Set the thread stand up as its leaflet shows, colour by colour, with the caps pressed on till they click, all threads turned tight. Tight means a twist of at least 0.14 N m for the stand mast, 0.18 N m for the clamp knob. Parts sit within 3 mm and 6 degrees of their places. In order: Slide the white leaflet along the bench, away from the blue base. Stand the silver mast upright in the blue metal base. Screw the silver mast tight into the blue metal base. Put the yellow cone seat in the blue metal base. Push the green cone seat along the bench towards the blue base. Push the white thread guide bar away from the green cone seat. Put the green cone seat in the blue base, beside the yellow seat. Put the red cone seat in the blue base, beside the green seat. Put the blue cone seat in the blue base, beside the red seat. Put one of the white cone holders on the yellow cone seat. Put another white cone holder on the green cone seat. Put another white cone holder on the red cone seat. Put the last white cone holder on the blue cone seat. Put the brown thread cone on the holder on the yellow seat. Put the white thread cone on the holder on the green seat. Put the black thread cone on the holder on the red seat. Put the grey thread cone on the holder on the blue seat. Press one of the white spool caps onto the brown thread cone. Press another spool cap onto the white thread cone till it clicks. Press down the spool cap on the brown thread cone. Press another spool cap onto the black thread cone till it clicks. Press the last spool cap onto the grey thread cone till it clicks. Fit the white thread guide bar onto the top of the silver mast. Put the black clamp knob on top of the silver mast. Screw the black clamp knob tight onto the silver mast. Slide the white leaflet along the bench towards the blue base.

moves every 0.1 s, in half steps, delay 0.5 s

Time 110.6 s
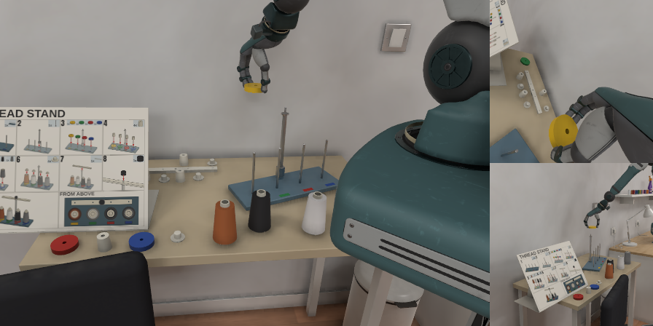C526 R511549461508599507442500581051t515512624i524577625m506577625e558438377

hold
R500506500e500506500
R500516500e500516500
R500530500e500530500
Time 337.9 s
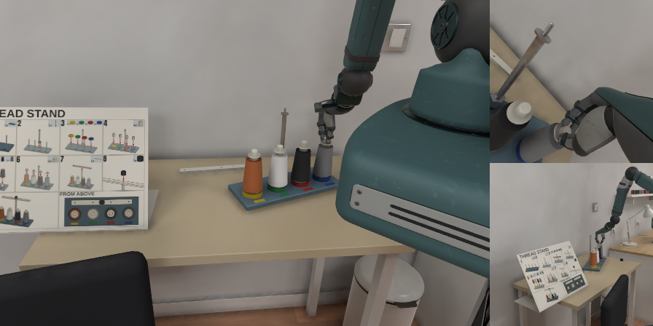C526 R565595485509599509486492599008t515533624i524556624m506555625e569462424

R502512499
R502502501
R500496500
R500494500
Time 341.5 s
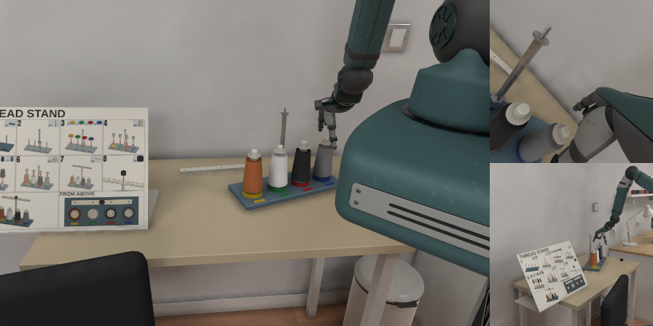C526 R565594485509599508486493599072t516488623i515605624m506544575e569461423

R421440491498490506500t500513499i500487498
R410432494496490507500t500510494i500488493
R404432499496490507500t500511487i501486482
R398442505495490509500t500511484i501489485
R394458513495492509500t500510488i501491491
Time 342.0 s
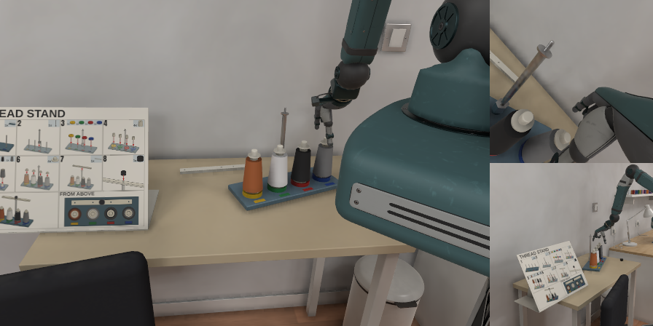C526 R559589484507599508482494598058t516498625i515597625m506544575e566456420

R397498518495494509500t499501498i499500499
R404538522493494508500t500503498i500497498m500500498
R412570524494496507500t500503498i500497499m500500499
R417582526496496507500t500501499i501496499
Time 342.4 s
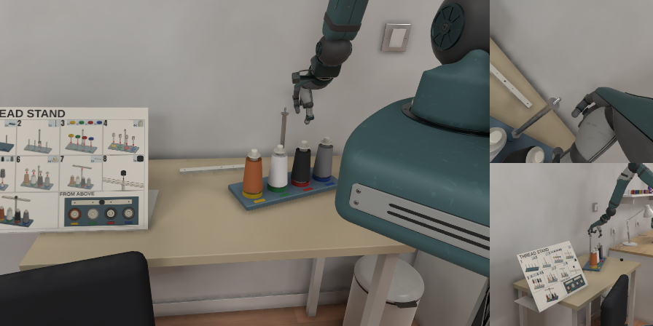C526 R540576484502600506476495597032t516513613i516578610m506544575e559448411

R420586524498496506500t500503499m500500501
R421586527498496506500
R422586531498496506500t501505498i500496499m500500498
R423586536496496505500t501500499i500499500m500500501
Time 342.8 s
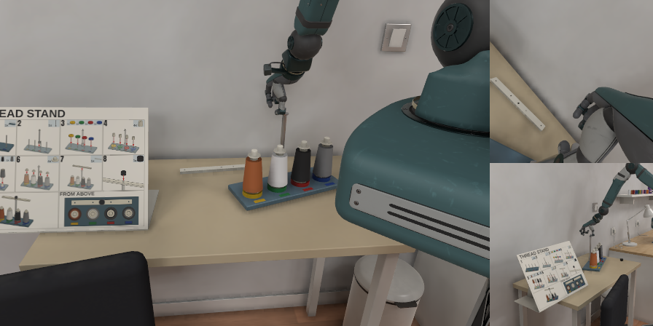C526 R521581488496600501472498596026t516518607i516574607m506544573e550455415

R424586538t500502499i500497499m500500499
R429584537499496504500t500500501i499502501m500500501
R441580531i500502501
R457574525501498502500
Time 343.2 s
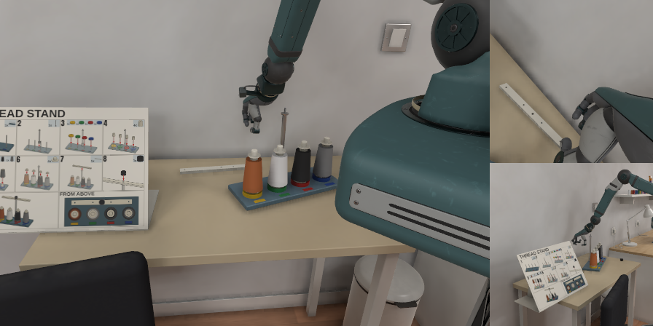C526 R505598494493600498469499595021t516521606i517571607m506544574e540473423

R475562514i500501500
R489546507
R497524503
hold
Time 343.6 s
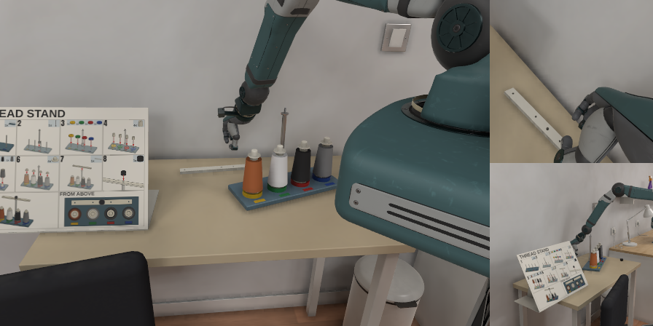C526 R490615501491600496467501594020t516522607i517571607m506544574e533495427

hold
R502500501500500500500
hold
hold
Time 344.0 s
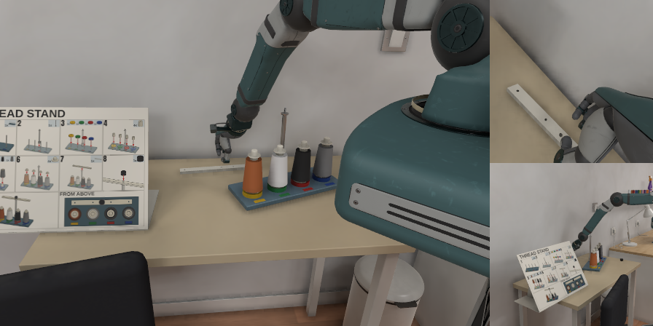C526 R487625503490599496466500594020t516522607i517572608m506544574e532506428

hold
R500514500
R500530500
R500540500
R500538500
R502530499
R502522499
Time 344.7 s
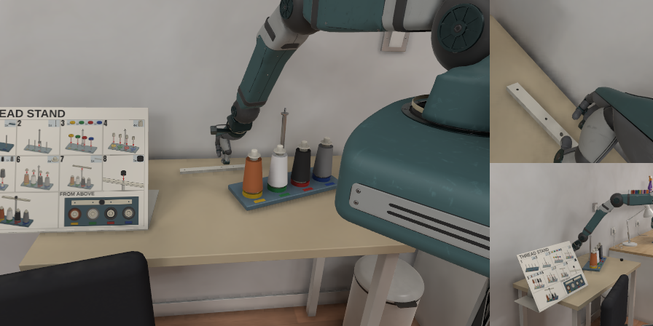C526 R487626503490599496466500594020t516522607i517572608m506544574e532507428

R500512500
hold
R500502500
Rt501501500
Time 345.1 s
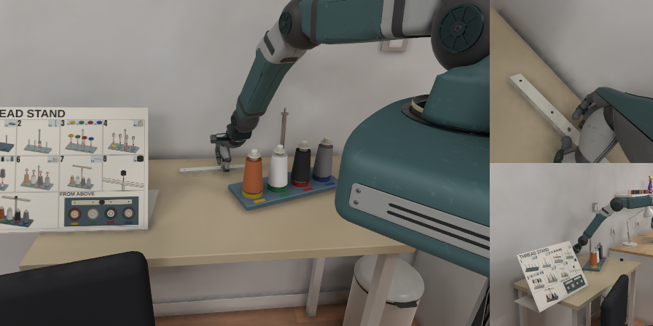C526 R487633503490599496466500594021t516522607i517572608m506544574e532515427

Rt500503499i500497499
Rt501506498i501495498m500500497
Rt501507498i501493498
Rt501504499i501497499m500500497
Rt500504500i500497500m500500497
Rt500504500i500497500m500500497
